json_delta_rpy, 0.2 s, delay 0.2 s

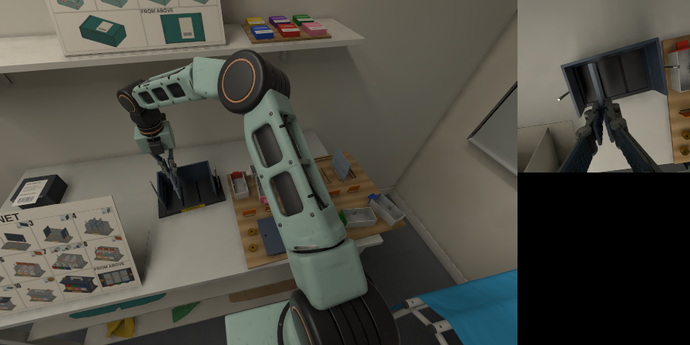R 567 303 185, 3 0 -100, 11 -99 0, 5. Base. Head -12 47. Camera -2 118 741, 66 -14 -73, -21 -98 0

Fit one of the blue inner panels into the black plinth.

{"arm": {"position": {"x": 0.1, "y": 0.4, "z": -12.2}, "grip": 0.00}}
